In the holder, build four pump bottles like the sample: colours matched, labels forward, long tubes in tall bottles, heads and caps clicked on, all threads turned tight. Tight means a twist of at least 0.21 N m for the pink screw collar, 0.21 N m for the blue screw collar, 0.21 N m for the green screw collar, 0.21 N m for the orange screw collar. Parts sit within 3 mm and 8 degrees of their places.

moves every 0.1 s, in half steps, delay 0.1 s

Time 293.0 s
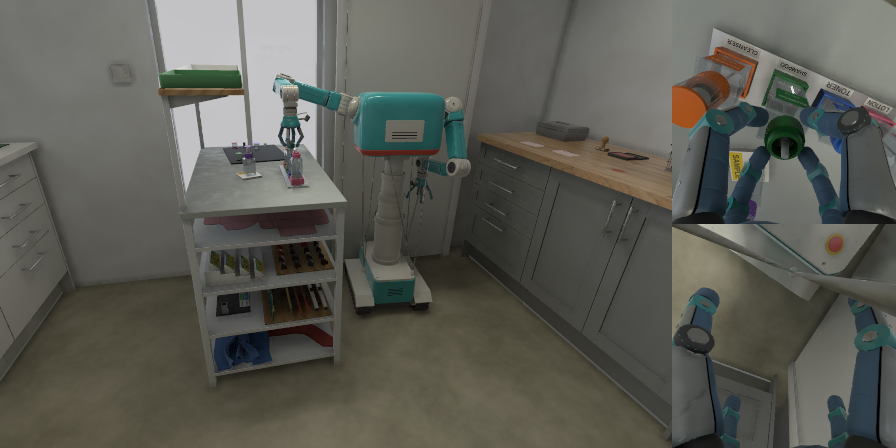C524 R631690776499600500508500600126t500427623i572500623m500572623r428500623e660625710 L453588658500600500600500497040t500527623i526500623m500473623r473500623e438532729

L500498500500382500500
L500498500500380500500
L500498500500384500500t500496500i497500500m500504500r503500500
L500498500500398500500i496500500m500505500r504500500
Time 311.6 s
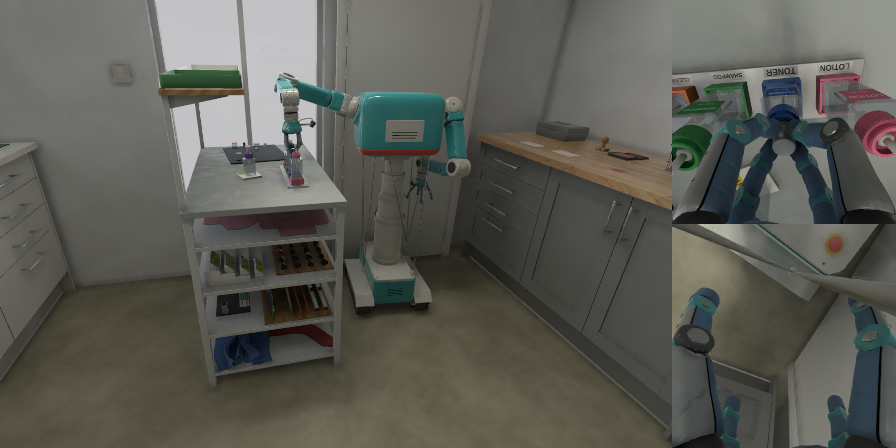C524 R631690776499600500508500600126t500427623i572500623m500572623r428500623e660625710 L458591639505600499582496442010t500512622i512500622m500488623r488500622e443531710

hold
L498512502t500478485i469500476m500533474r532500475
L498504502t500492496i488500494m500513494r513500494
L498496502t500501500i501500500m500499500r499500500
L498496500t500502500i501500500m500498500r498500500
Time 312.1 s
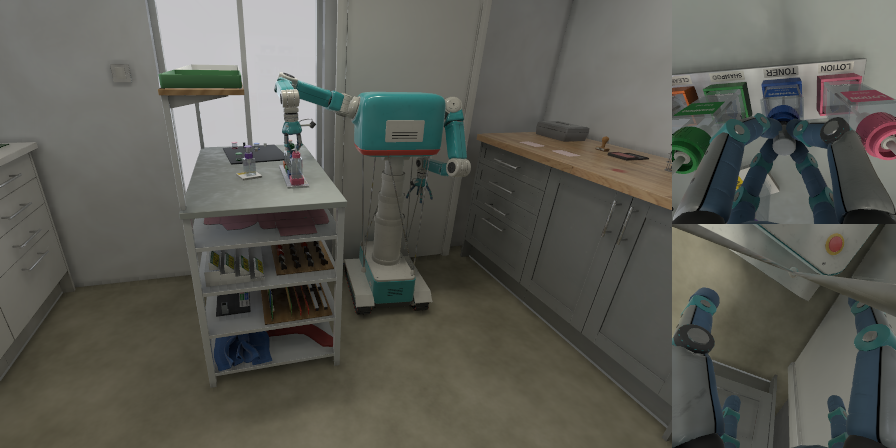C524 R631690776499600500508500600126t500427623i572500623m500572623r428500623e660625710 L458591639505600499582496443011t500513622i512500622m500488623r488500623e443531710

Lt500502499i502500499m500498499r498500499
L500498502t500503499i503500499m500497499r497500499
Lt500509500i509500500m500490500r491500500
Lt500509501i509500501
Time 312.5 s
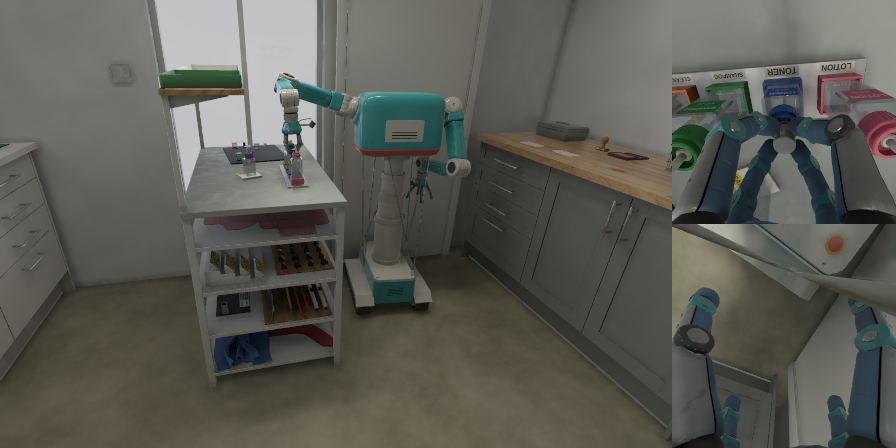C524 R631690776499600500508500600126t500427623i572500623m500572623r428500623e660625710 L458591639505600500582496443017t500516622i515500622m500485623r484500622e443531710

Lt500505501
Li503500501m500497500
L502496498500500504500
L502494498499500508500t500496500i497500500m500504500r504500500
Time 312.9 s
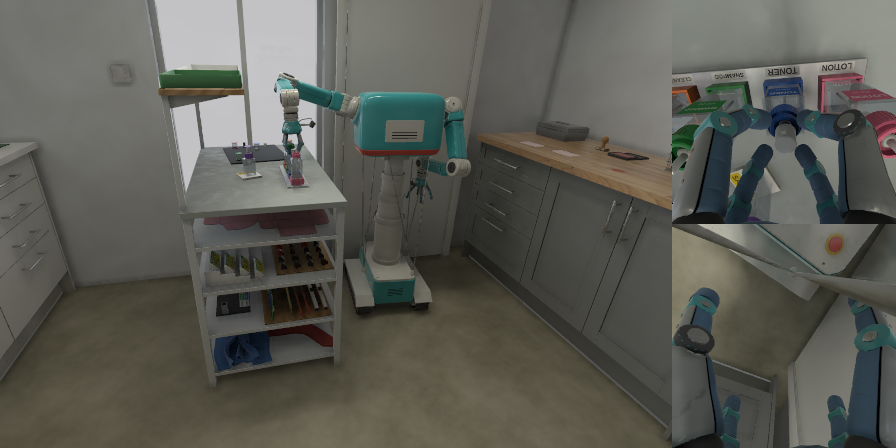C524 R631690776499600500508500600126t500427623i572500623m500572623r428500623e660625710 L458591639505600500582496442034t500524623i523500623m500476623r477500623e443531711

L502494498499500508500t500495500i496500500m500505500
Li496500500r505500500
Lt500495500i496500500m500505500r505500500
Lt500496500i496500500m500505500r505500500
